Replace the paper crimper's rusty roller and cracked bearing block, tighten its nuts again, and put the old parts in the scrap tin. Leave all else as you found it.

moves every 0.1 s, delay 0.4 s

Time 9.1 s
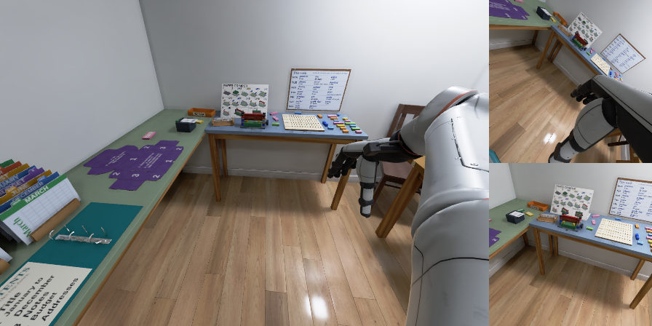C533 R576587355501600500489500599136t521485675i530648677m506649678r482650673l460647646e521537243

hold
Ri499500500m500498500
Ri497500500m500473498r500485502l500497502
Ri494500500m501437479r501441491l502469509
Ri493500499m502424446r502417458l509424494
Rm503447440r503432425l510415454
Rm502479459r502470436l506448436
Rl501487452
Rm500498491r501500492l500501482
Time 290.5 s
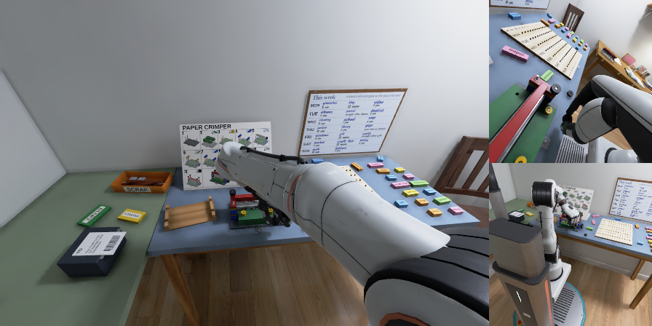C533 R527620359500600501600500506006t522548676i522587678m510562591r486558581l470558574e538534261

R456496518499512500500
R454501518499512500500
R457502517500511501500
R462501515500510501500
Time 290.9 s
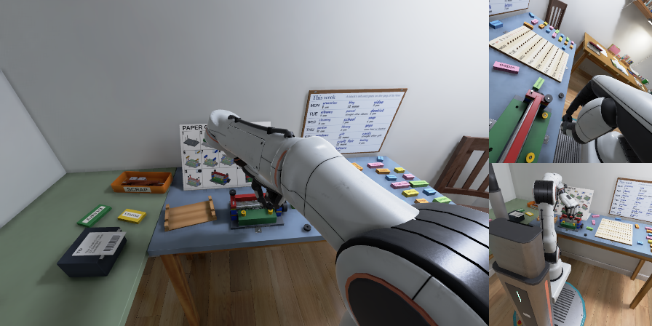C533 R514606364500600501599500484007t522547676i522587678m510564589r486560580l469560573e532534271

R469501512500508501500
R477501509500505501500
R485500506
R493499503
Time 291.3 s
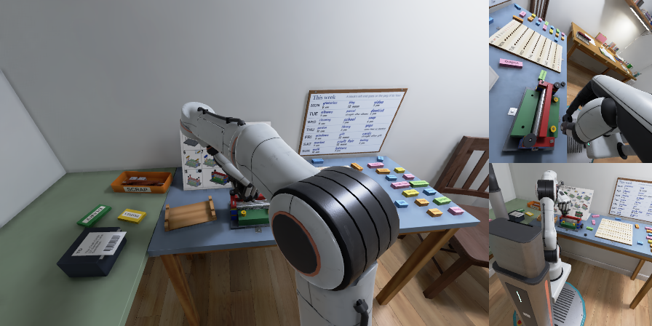C533 R499606370501600500595499470007t522547676i522587678m510564589r486560580l469560573e520539288

R498499500
hold
hold
hold
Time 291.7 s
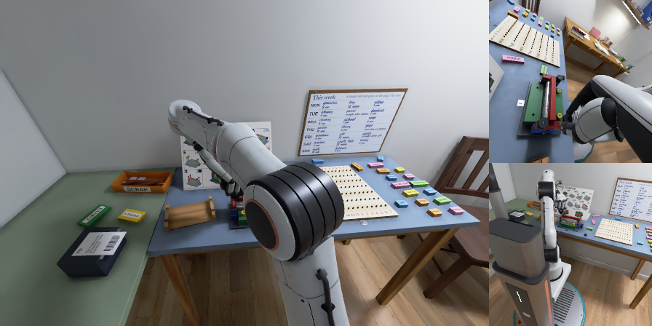C533 R491606373501600500594499465007t522547676i522587678m510564589r486560580l469560573e515542294

hold
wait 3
R502499499
hold
hold
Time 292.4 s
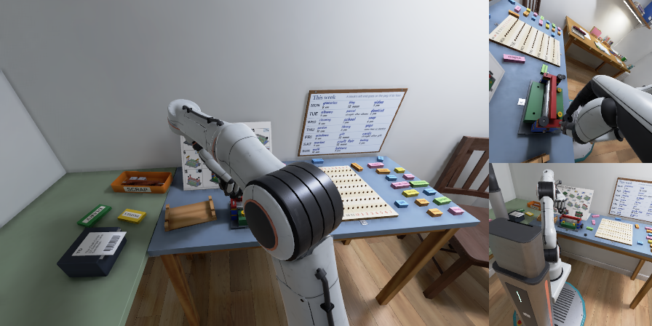C533 R491606373500600500594500466007t522547676i522587678m510564589r486560580l469560573e515542294

hold
R501500500
R500502501
R500504501
R500505500
R501505499
R501504499
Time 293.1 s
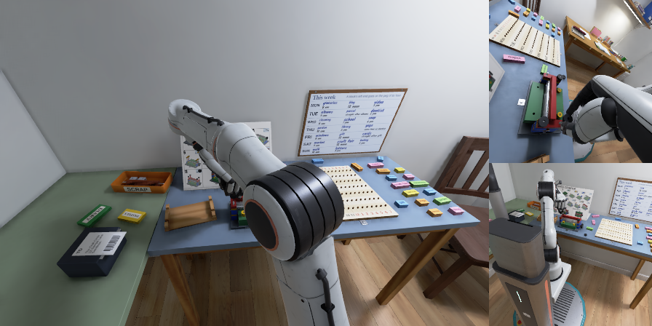C533 R491606373500600500594500466007t522547676i522587678m510564589r486560580l469560573e515542294

R501504499
R501504499
R501504499
R501503499
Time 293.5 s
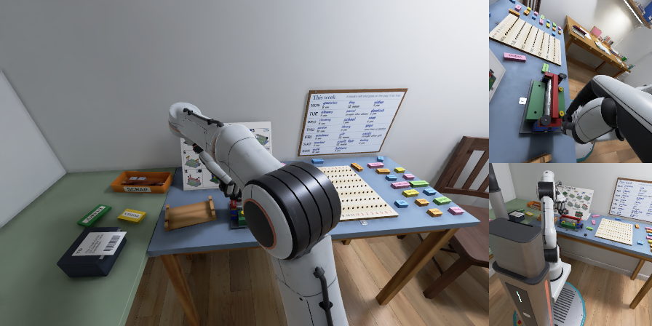C533 R491609374500600500594500466007t522547676i522587678m510564589r486560580l469560573e515542295

R501503499
R501504499
R501499499
hold
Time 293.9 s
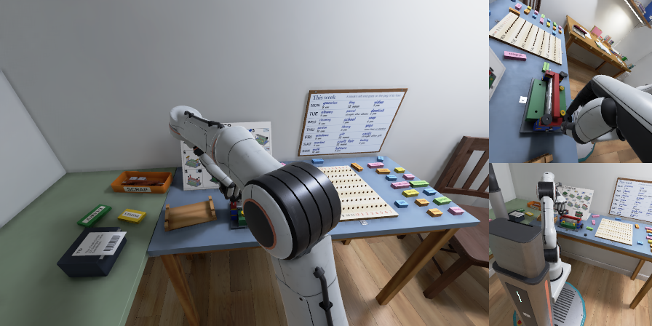C533 R491611374500600500594500466007t522547676i522587678m510564589r486560580l469560573e515542295

hold
hold
hold
hold
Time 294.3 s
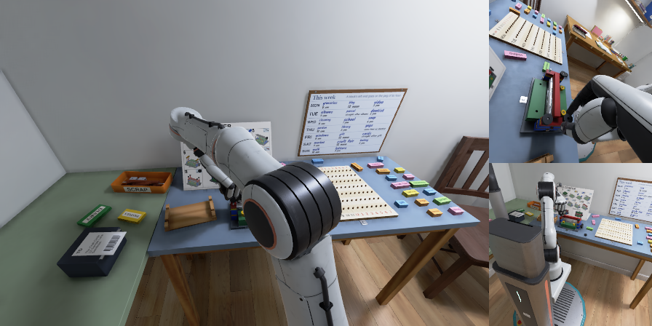C533 R491611374500600500594500466007t522547677i522587678m510564589r486560580l469560573e515542295

hold
R501499499
R501498498
R502498498501500501500
R502500499
R501501499500500500500
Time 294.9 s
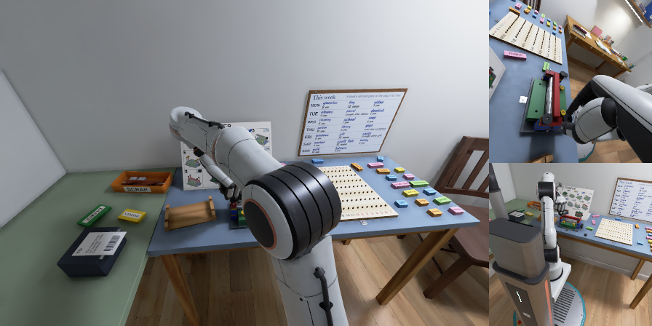C533 R491611374500600500594500466007t522547677i522587678m510564589r486560580l469560573e515542295

R501502499
R501503500
R501504500
R501505499
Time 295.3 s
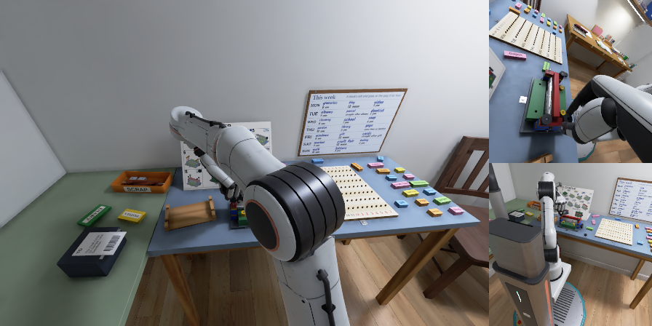C533 R491611373499600501594501466007t522547677i522587678m510564589r486560580l469560573e516542294

R501504499
R501504499
R501499499
hold
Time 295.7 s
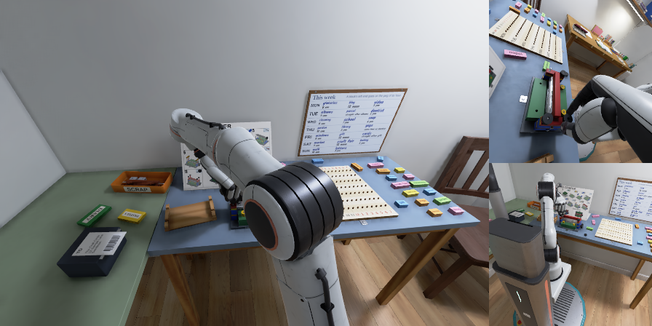C533 R491614373500600500594500466007t521547677i522587678m510564589r486560580l469560573e516542294

R501500500
hold
hold
Rt502513497r499501499
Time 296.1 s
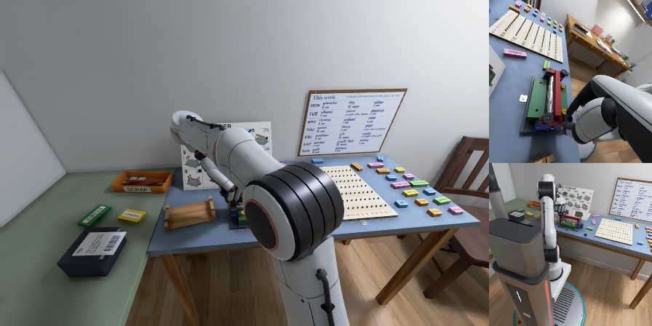C533 R491614373500600501594500466007t521547677i522587678m510564589r486560580l469560573e516542294

Rt505493500i499503500m499498499r499498500l501499501
Rt505494500
Rt505495500m499498500
Rt504495500i499503500m499498500r500498501l501499501
Rt503498500i501502500m499498501
hold
